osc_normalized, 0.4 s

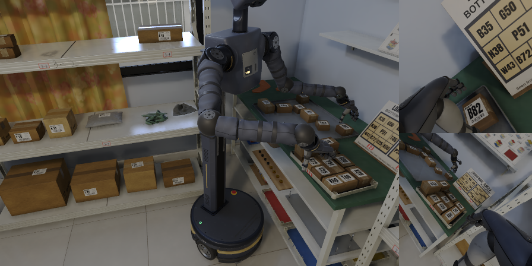R 559 -195 296, 3 13 -99, 23 96 14, 96, tips 15 -12 123, 21 106 124, 4 106 125, -13 107 122, -28 104 102. L 470 620 101, 0 0 -100, -58 -82 0, 85, tips 15 3 124, 21 -97 125, 4 -97 125, -12 -97 122, -27 -95 107. Base. Camera 807 -1077 940, -60 61 -52, 73 68 -4

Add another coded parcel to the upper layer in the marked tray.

[0.000, 0.000, 0.000, 0.000, 0.000, 0.000, -1.00, 0.000, 0.000, 0.000, 0.000, 0.000, 0.000, 0.000, 0.000, 0.000, 0.000, 0.000, 0.000, 0.000, 0.000, 0.000, 0.003, 0.003, -0.186, 0.001, -0.014, 0.003, -0.77, 0.000, 0.000, 0.000, 0.000, 0.000, 0.000, 0.000, 0.000, 0.000, 0.000, 0.000, 0.000, 0.000, 0.000, 0.000, 0.000, 0.000, 0.000]
